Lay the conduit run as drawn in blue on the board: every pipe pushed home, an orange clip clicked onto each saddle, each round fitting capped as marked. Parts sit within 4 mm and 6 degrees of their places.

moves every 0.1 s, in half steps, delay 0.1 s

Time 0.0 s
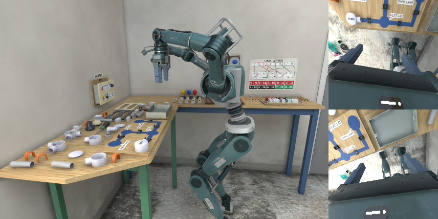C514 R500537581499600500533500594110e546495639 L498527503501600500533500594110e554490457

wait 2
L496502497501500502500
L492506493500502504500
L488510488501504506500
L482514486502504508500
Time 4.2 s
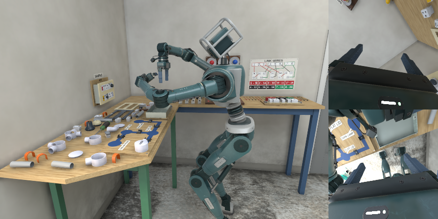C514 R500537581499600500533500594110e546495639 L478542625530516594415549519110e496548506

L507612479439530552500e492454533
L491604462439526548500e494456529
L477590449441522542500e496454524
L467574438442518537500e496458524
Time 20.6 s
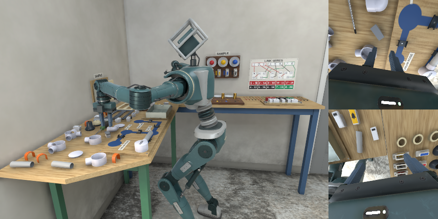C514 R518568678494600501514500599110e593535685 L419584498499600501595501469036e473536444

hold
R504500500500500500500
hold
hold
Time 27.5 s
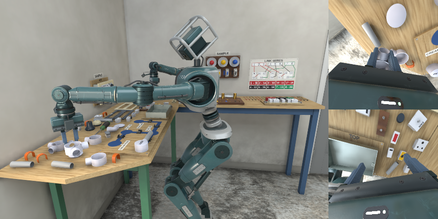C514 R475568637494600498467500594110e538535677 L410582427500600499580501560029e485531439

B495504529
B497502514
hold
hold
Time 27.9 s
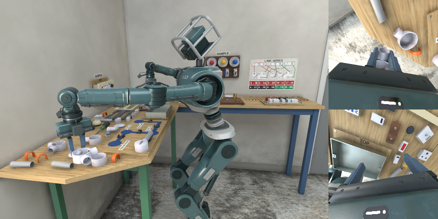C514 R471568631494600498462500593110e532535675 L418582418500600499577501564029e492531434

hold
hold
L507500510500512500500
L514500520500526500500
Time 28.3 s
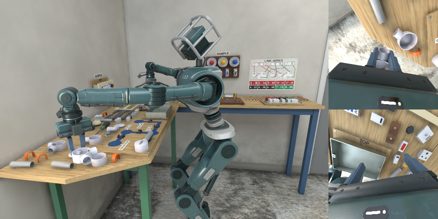C514 R471568632494600498462500593110e533535675 L419582419500600499579501561029e493531433

L526500534500546500500
L536500547500564500500
L540500554500572500500
L541500556502576499500
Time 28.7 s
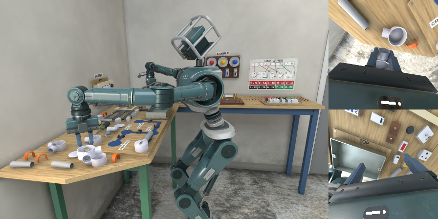C514 R471568632494600498462500593110e533535675 L425582428499600498597501523029e502532425

L541500556502576499500
L541500556502576499500
L541500556502576499500
L542500558499576498500
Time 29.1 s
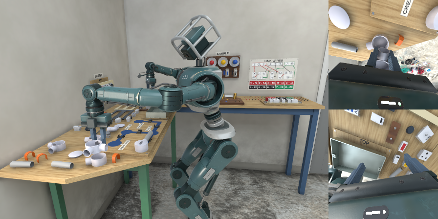C514 R471568632494600498462500593110e533535675 L434582440499600499594501467029e508532420

L541500556499574498500
L541500556502574499500
L541500556502574499500e515498490
L540500554500574500500e509492496
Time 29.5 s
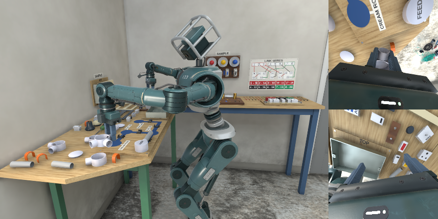C514 R471568632494600498462500593110e533534675 L443582452499600499562500421029e511533418

L541500556500576500500
L540500554499574498500
L541498556500574500500
L541502556502574499500
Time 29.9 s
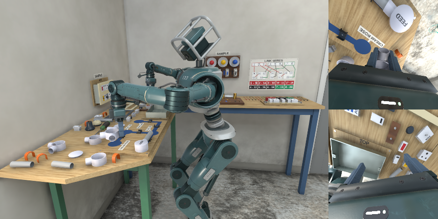C514 R471568632494600498462500593110e532536675 L452582464499600499510499401029e512532417

L540500554502574499500
L540500554499576498500
L541500556500576500500
L542502558500576500500
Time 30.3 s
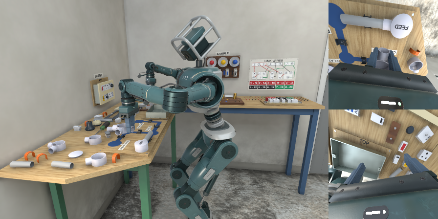C514 R471568632494600498462500593110e532536675 L461582476499600499456499410029e510533418

L542502558500576500500e483496511
L541500556500576500500e480490514
L541500556500574500500
L540502554499574498500
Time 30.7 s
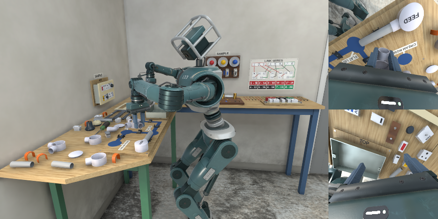C514 R471568632494600498462500593110e532535675 L470582488499600499414498449029e506532421

L540502554499574498500
L541506556500574500500
L539514557500574500500
L536526551500568500500
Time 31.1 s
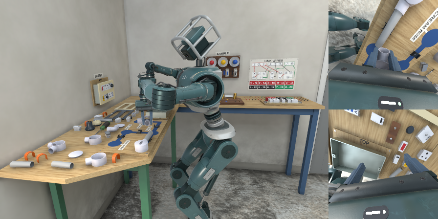C514 R471568632494600498462500593110e532535675 L479584500499600499400499502029e499533427

L522546532502542499500e480520519
L508562512502516499500e495524503
L500558500
L499540498
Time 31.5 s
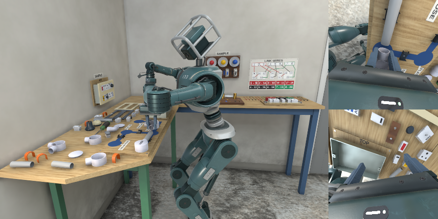C514 R471568632494600498462500593110e533535675 L482595504499600500402499522029e496537429

L499518498
hold
L500500500
hold
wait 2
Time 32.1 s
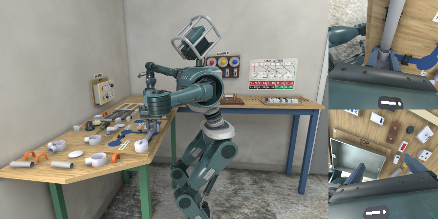C514 R471568632494600498462500593110e532535675 L482597504499600500402499521029e496539429

hold
L500504500
L499508498
L497506495
L497502490
L497502488
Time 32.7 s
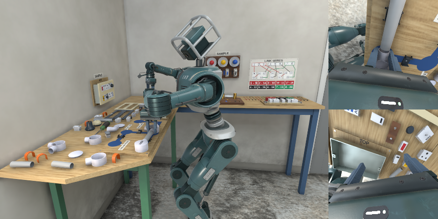C514 R471568632494600498462500593110e532535675 L482598503499600501402499521029e497539428

L497502486
L496502482
L495502476
L497502481
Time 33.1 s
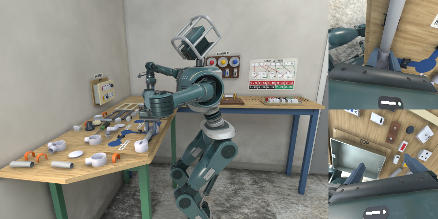C514 R471568632494600498462500593110e533535675 L481598501499600501402499521029e500539426

L498502487
hold
hold
hold
L497502490
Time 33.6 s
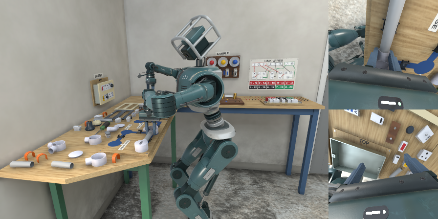C514 R471568632494600498462500593110e533535675 L481598499499600501402499521029e501539425

L497502486
L497502484
L497502484
L497502484
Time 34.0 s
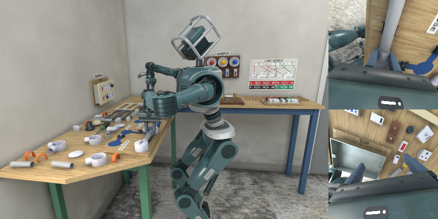C514 R471568632494600498462500593110e533535675 L481598498499600502402499521029e502539424

L496502482
hold
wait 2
L497502488
L499502494
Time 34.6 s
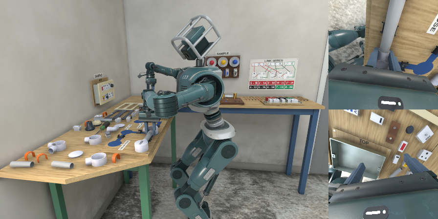C514 R471568632494600498462500593110e533535675 L481598498499600502402499521029e502539424

L498502496
L499502498
hold
L499500498498500501513
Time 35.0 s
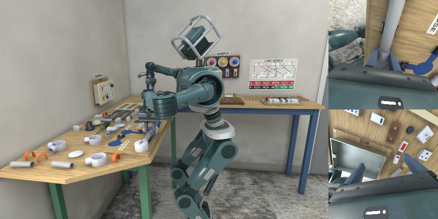C514 R471568632494600498462500593110e532535675 L481598498499600501402499521029e502539424

hold
hold
L500500500500500500500
hold
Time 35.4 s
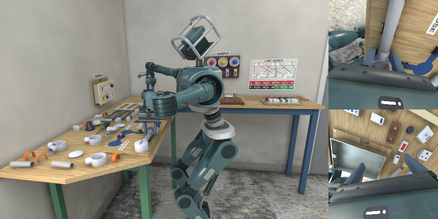C514 R471568632494600498462500593110e532535675 L481598498499600501402499521042e502539424

hold
R488500490500502500460 L500486500
R472500476500506500460 L500470500
R450500458502510499460 L499458498
R434500443501514497460 L501452493500506500500
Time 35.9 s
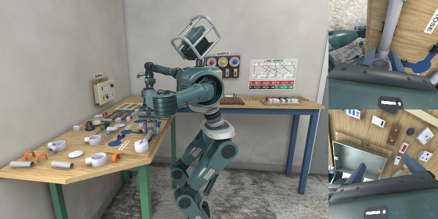C514 R467568628494600498465500594097e525531673 L481594498499600501402499521042e502537424

R425500434499516498460 L504446467500528500500
R423500433500516500460 L506448439497550499500
R422500431500516500465e411464450 L508456420497562499500
R422500431500516500500e414466442 L507464414498568501500
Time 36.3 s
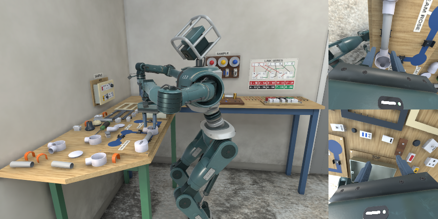C514 R451568614496600499476500597061e505523664 L481583489498600500411499545042e512533417

R422500431500516500500e421472438 L509470413498572501500
R422500431500516500500e422480431 L509474413498572501500
R422500431499518498500e429482428 L506474412496572502500
R422498431499518498500 L508474412496572502500
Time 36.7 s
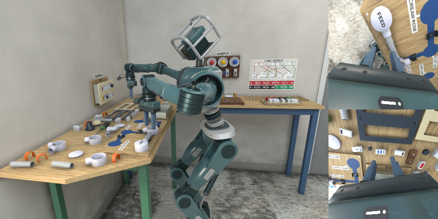C514 R434568599497600500488500599039e488518649 L483577470497600500445499584042e531533409

R423500433500516500500 L509476413498572501500
R423500433500516500500 L508476416498572501500
R423502433500516500500 L506476421497568504500
R423508433500516500500 L504478427497562504500
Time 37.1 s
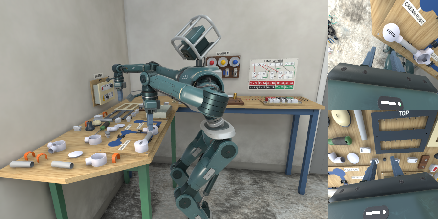C514 R417568584499600500501500600039e475517629 L484571451496600500495500600042e547534406

R427526438500514500500 L504484445499546503500
R435544445500512500500 L504492467500530500500
R457566467498508501500 L502496486500516500500
R480578487498504501500 L500498496
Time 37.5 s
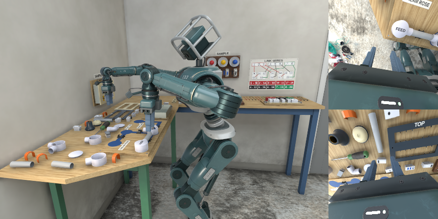C514 R403575571500600500511500599039e467524609 L485568441494600501525500597042e553535406

R494566501
R498542501
R500520500
hold
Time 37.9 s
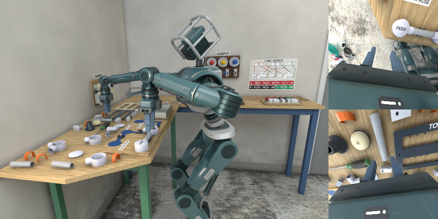C514 R402587571500600500512500599039e467529609 L485568441494600501525500597042e552535406

hold
hold
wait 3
R501514502
R499532503
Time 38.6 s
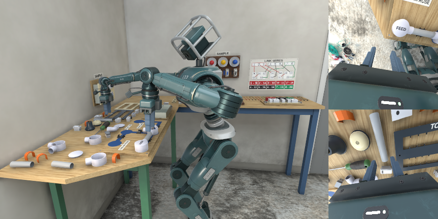C514 R402587571499600500512501599039e467529610 L485568441494600501525501597042e552535406

R499554503
R498564501
R500554500
R500534500
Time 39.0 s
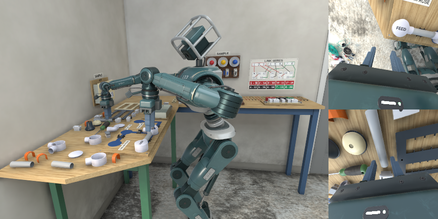C514 R402599571500600500512500599039e466535609 L485568441494600501525501597042e552535406

R500516500
hold
hold
R500498500500500500461
